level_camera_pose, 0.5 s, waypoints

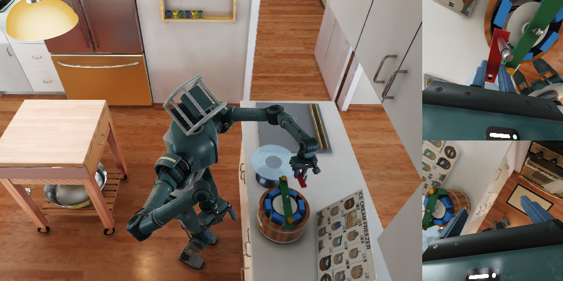R 41 1135 601, 37 91 -20, -73 15 -66, 110. L 409 1224 923, 0 100 1, -98 0 -18, 23. Base. Camera 1507, 0 73 68, 100 0 0
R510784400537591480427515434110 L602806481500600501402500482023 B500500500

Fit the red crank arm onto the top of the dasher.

L602806481500600501402500482018 B496483397
